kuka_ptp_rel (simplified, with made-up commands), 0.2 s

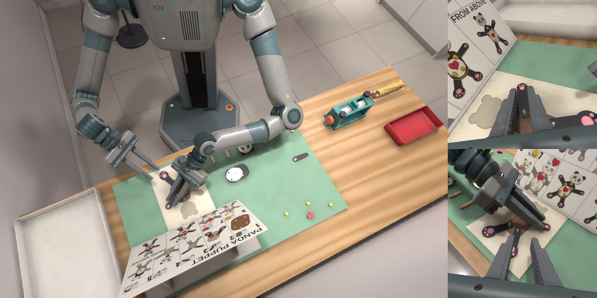R joints 29 27 -23 117 -120 81 -16, 606 -83 91, 36 67 -65, 88 -47 0, 31. L joints 49 28 -66 107 -154 57 38, 696 -9 35, 64 -47 -61, -59 -81 0, 20. Torso joints 680. Base. Camera 893 181 1005, -39 0 -92, -4 100 1

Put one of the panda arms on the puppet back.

L: PTP_REL {A1 0.00, A2 0.00, A3 0.00, A4 -0.05, A5 0.06, A6 0.00, A7 -0.02}
L: GRIP(29.6)
